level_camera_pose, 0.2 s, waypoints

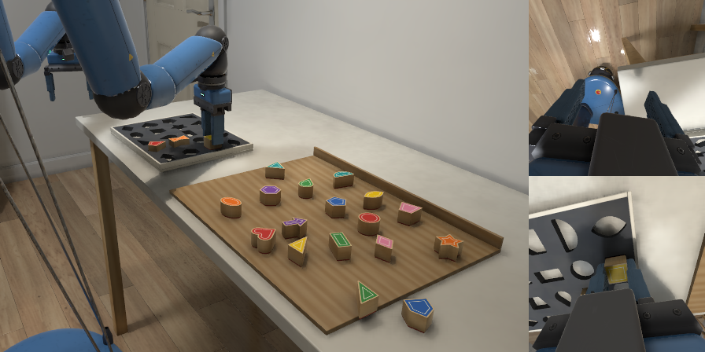R -116 417 1165, 0 100 0, 58 0 -82, 31. L -544 394 1436, 0 100 0, 97 0 23, 94. Base. Camera 462, 1 41 91, 100 -2 0
R471604541500600500558500418031 L364598609500600500597500523094 B500500500

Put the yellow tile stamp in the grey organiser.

R471606541500600500558500418029
